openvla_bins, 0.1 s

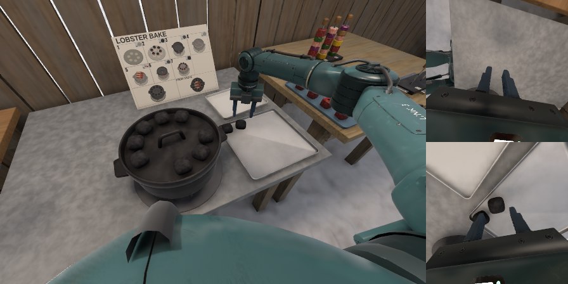R 117 -112 695, 0 66 75, 99 9 -9, 54. L -470 62 371, 0 65 76, -42 -69 59, 24. Base. Camera 527, 0 -66 -75

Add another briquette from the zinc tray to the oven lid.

128 129 130 128 128 128 124 128 128 128 128 128 128 55 128 128 128
